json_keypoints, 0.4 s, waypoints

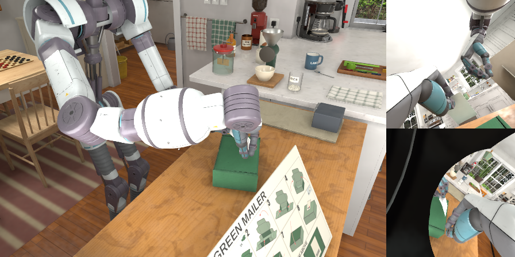R 795 -235 203, 4 10 -99, -10 99 9, 0, tips 21 50 153, 30 65 155, 6 63 154. L 702 -115 189, 85 25 -47, -45 -13 -88, 0, tips 21 -50 151, 28 -64 154, 6 -65 154. Base. Camera 1015 -936 725, -42 74 -52, 87 48 -2
{"right": {"points": [790.4, -246.6, 322.1, 796.0, -245.1, 201.9, 794.1, -225.3, 203.7], "thumb": [21.2, 49.6, 152.8], "index": [30.1, 64.6, 154.7], "middle": [6.1, 63.2, 153.6]}, "left": {"points": [600.3, -144.1, 245.2, 697.5, -115.9, 180.0, 706.5, -113.3, 197.6], "thumb": [20.9, -49.8, 151.4], "index": [28.2, -64.3, 154.1], "middle": [6.1, -64.8, 154.2]}, "base": [0.0, 0.0, 0.000]}

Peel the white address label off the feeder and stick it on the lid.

{"right": {"points": [770.7, -162.4, 281.3, 776.3, -160.8, 161.1, 774.2, -141.0, 162.9], "thumb": [21.5, 52.2, 152.1], "index": [29.8, 61.9, 153.9], "middle": [6.1, 62.9, 153.3]}, "left": {"points": [592.0, -144.2, 186.0, 689.1, -116.2, 120.6, 698.1, -113.5, 138.2], "thumb": [23.3, -66.6, 144.8], "index": [28.6, -49.0, 147.4], "middle": [6.7, -56.3, 149.7]}, "base": [0.0, -0.2, 0.000]}
